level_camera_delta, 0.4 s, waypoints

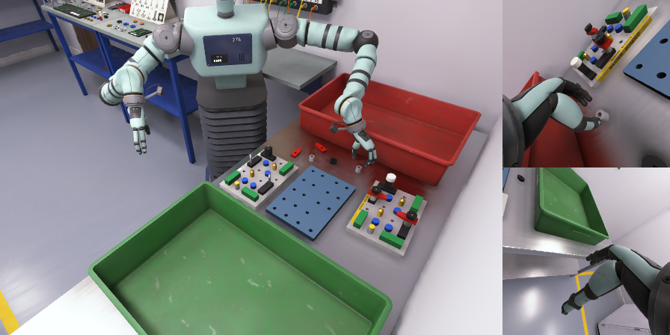R -360 590 791, 0 100 0, 8 0 -100, 81, tips 13 -10 103, 18 89 104, 3 90 105. L 375 728 831, 0 100 0, -72 0 70, 32, tips 12 -17 104, 20 -62 105, 6 -62 105. Base. Camera 783, -2 67 74, 100 3 0

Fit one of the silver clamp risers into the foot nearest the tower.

R500500500500500500500t500500500 L501530501500498500501t500500500i500500500m500500500 B500500500
